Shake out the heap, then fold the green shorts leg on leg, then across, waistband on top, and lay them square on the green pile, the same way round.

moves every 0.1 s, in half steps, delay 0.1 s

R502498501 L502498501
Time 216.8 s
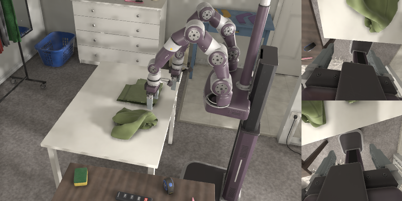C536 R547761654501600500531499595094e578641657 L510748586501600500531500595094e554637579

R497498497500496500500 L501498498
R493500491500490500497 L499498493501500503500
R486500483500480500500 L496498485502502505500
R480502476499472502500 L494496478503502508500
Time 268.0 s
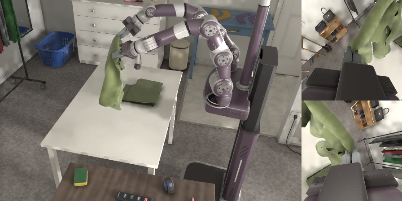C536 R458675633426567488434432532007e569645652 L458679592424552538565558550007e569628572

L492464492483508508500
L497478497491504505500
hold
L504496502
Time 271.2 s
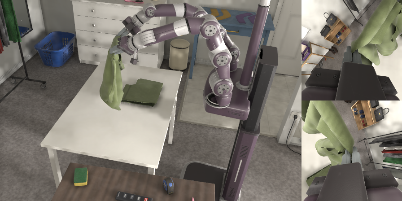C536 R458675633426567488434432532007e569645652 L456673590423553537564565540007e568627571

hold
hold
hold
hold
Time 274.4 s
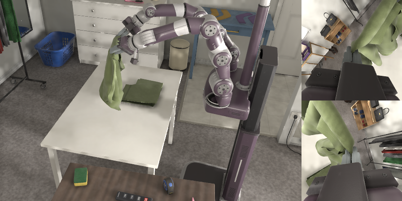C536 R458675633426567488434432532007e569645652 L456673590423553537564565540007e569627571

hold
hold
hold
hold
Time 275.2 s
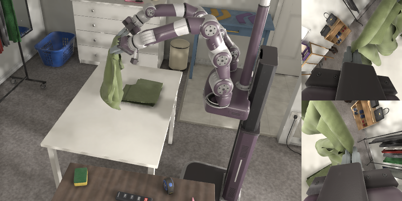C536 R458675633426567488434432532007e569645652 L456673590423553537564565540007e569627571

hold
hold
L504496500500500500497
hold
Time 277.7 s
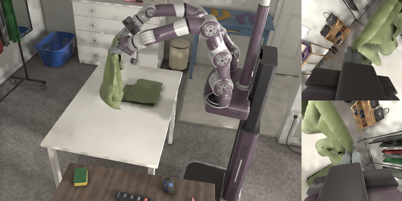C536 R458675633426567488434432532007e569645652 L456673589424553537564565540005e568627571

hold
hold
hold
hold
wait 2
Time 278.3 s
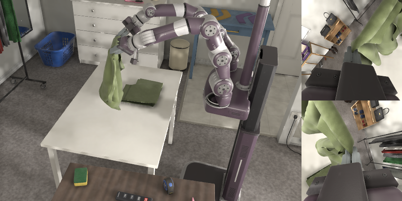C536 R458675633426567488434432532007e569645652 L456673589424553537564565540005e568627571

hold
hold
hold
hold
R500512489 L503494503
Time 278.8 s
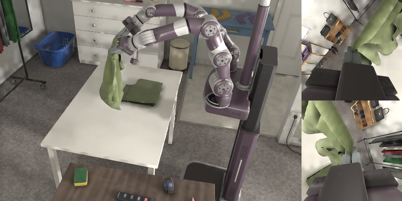C536 R458675633426567488434432532007e569645652 L456673589424553537564565540005e568627571

R495530476500498500500 L503488503499500502500
R495548465 L502484505
R496554463499496502500 L503478508501502503500
R503554468 L503476512
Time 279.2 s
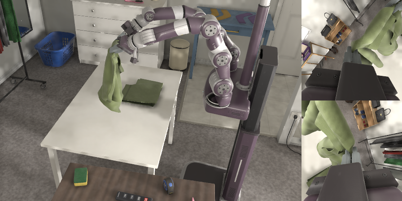C536 R457681628427567488433433532007e568647650 L456672589423552537564565540005e569627571

R508546477500496500500 L503474512501500503500
R513534484500496500500 L505474513501500503500
R519528491500496500540 L504474515502500505500
R537520501497500497540 L504472517
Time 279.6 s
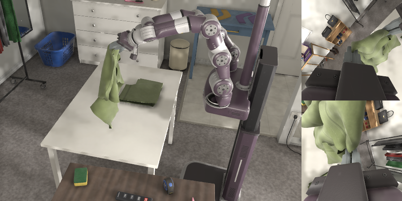C536 R458692623427567485432433530007e567648648 L455667591423551538563566540005e569627572

R553516509493502495540 L504470515
R558514516492502494518 L504470515
R556516517493502495511 L504476515
R549520517494502493500 L504478515501500503500
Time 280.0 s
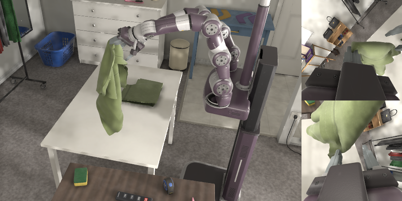C536 R466696624429568483431436532058e574642650 L455662594422550538562567540005e570626573

R548524516494500493503 L503478512503500503500
R549528517496500494500 L503478512
R549528519495502496503 L503478512501500503500
R547530518493502495500 L505478513501500503500
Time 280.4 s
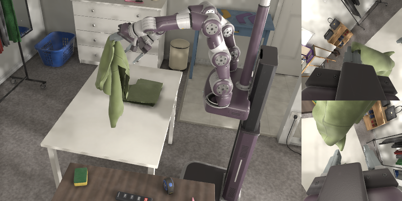C536 R476701627431570481429440535064e581638653 L455658597421549538562567541005e571626573

R547534518494500493503 L505478513503500503500
R544538519496500494500e519504510 L504480511e500498500
R542540520495500496500 L504480511501500503500e499494502
R542542520493500495500 L504482511500500504500
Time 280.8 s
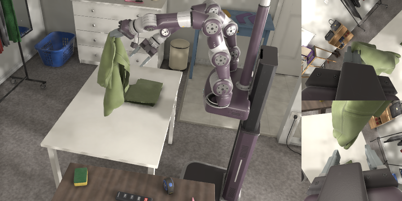C536 R485709630434572479427444538070e586637655 L455655599421547539561568542005e571626574

R542544520494500493505 L505484509
R539548521496500494500 L503486508501500503500
R536552522495500496503 L503484508503500503500
R534556521495500496500 L504486506
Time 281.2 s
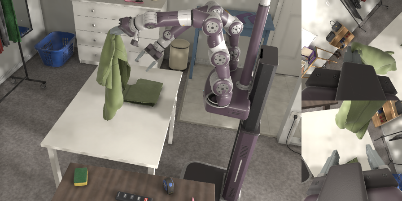C536 R493718634436573476425448541075e589640657 L456652601420546539560569542005e571625574

R532556522493502495500 L505488504
R524548519495502496500 L505490504501500503500
R518534514497500497500
R510518507 L504494502
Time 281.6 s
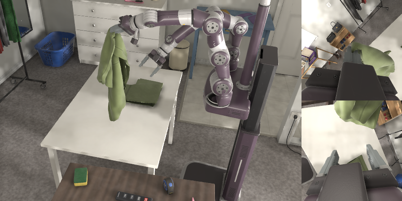C536 R499730639438574473424452543078e592647660 L456650602419544539559569542005e572625574

R506506502501500498503
hold
R504498502500500500500
hold
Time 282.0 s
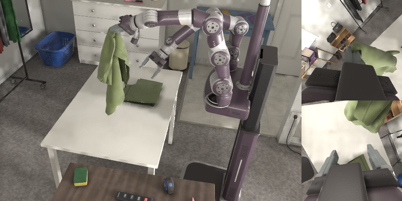C536 R500732640439575473423453543081e592649660 L456650602419544539559569542005e572625574

hold
hold
R503498499
hold
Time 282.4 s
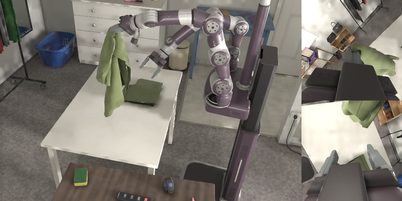C536 R500732640439575473423453543081e592649660 L456650602419544539558569542005e572625574

hold
hold
hold
hold
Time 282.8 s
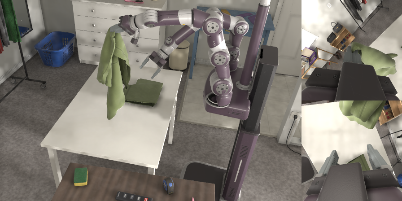C536 R500732639439575473423453543081e592649660 L456650602419544539558569542005e572625574

hold
hold
hold
hold
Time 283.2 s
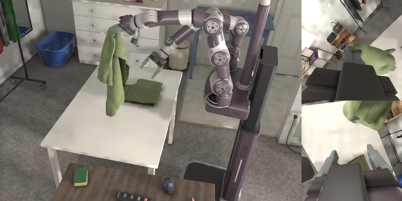C536 R500732639439575473423453543081e592649660 L456650602419544539558569542005e572625574

hold
hold
hold
hold
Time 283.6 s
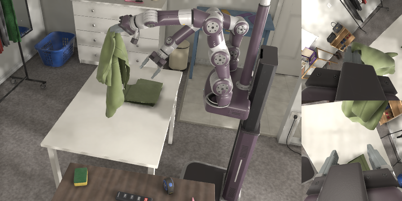C536 R500732639439575473423453543081e592649660 L456650602419544539558569542005e572625574

hold
hold
hold
hold
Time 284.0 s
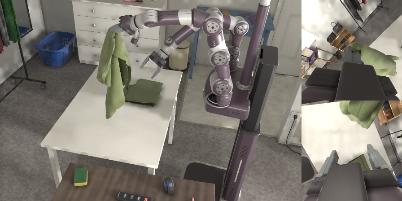C536 R500732639439575473423453543081e592649660 L456650602419544539558569542005e572625574

hold
hold
hold
hold
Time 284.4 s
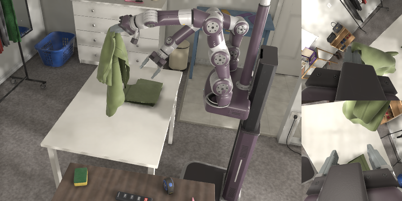C536 R500732639439575473423453543081e592649660 L456650602419544539558569542005e572625574

hold
hold
hold
hold
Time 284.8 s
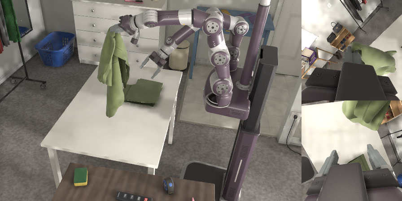C536 R500732639439575473423453543081e592649660 L456650602419544539558569542005e572625574

hold
hold
hold
hold
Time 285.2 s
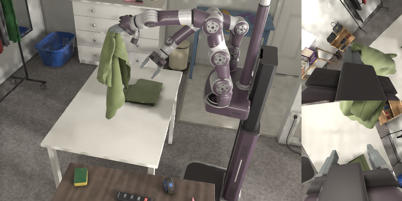C536 R500732639439575473423453543081e592649660 L456650602419544539558569542005e572625574

hold
hold
hold
hold
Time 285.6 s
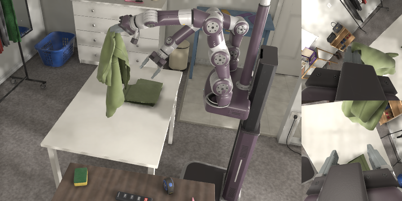C536 R500732639439575473423453543081e592649660 L456650602419544539558569542005e572625574

hold
hold
hold
hold
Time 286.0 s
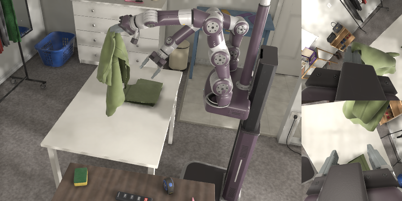C536 R500732639439575473423453543081e592649660 L456650602419544539558569542005e572625574

hold
hold
hold
hold
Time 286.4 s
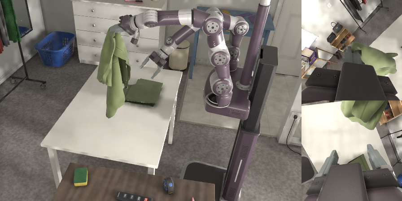C536 R500732639439575473423453543081e592649660 L456650602419544539558569542005e572625574

hold
hold
hold
hold
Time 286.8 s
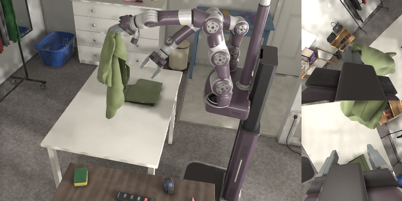C536 R500732639439575473423453543081e592649660 L456650602419544539558569542005e572625574

hold
hold
hold
hold
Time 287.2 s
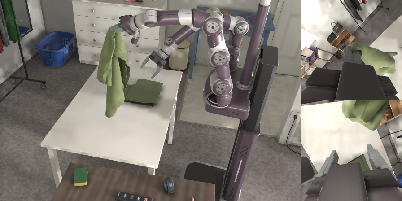C536 R500732639439575473423453543081e592649660 L456650602419544539558569542005e572625574

hold
hold
hold
hold
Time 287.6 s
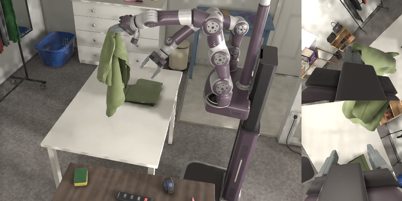C536 R500732639439575473423453543081e592649660 L456650602419544539558569542005e572625574

hold
hold
hold
hold
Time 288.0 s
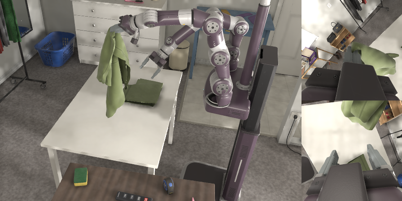C536 R500732639439575473423453543081e592649660 L456650602419544539558569542005e572625574

hold
hold
hold
hold
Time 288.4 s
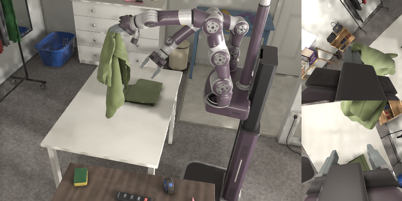C536 R500732639439575473423453543081e592649660 L456650602419544539558569542005e572625574

hold
hold
hold
hold
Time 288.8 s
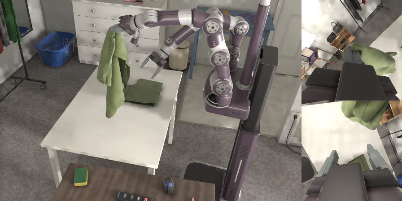C536 R500732639439575473423453543081e592649660 L456650602419544539558569542005e572625574

hold
hold
hold
hold
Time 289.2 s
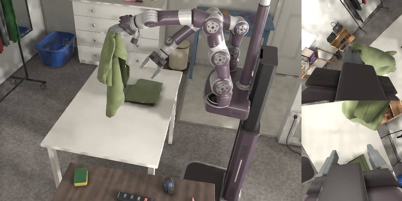C536 R500732639439575473423453543081e592649660 L456650602419544539558569542005e572625574

hold
hold
hold
hold
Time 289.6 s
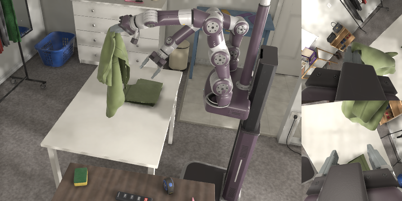C536 R500732639439575473423453543081e592649660 L456650602419544539558569542005e572625574

hold
hold
hold
hold
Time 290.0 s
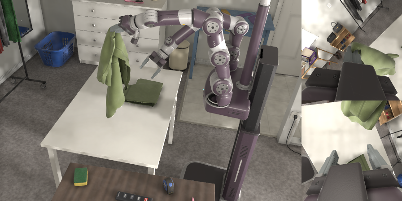C536 R500732639439575473423453543081e592649660 L456650602419544539558569542005e572625574

hold
hold
hold
hold
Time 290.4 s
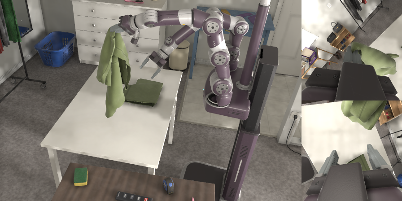C536 R500732639439575473423453543081e592649660 L456650602419544539558569542005e572625574

hold
hold
hold
hold
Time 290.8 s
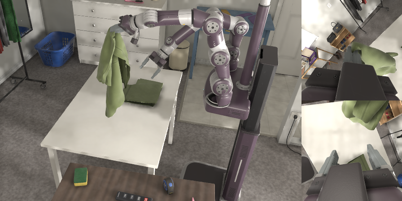C536 R500732639439575473423453543081e592649660 L456650602419544539558569542005e572625574

hold
hold
hold
hold
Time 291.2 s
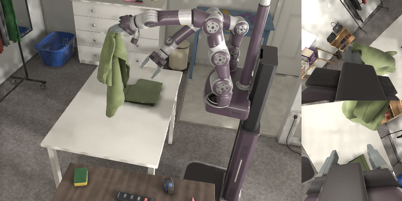C536 R500732639439575473423453543081e592649660 L456650602419544539558569542005e572625574

hold
hold
hold
hold
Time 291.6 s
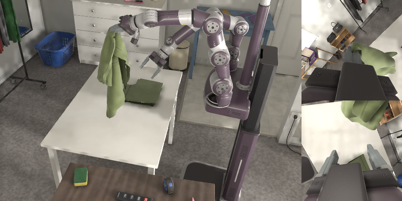C536 R500732639439575473423453543081e592649660 L456650602419544539558569542005e572625574

hold
hold
hold
hold
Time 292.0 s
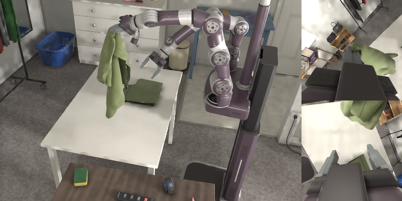C536 R500732639439575473423453543081e592649660 L456650602419544539558569542005e572625574

hold
hold
hold
hold
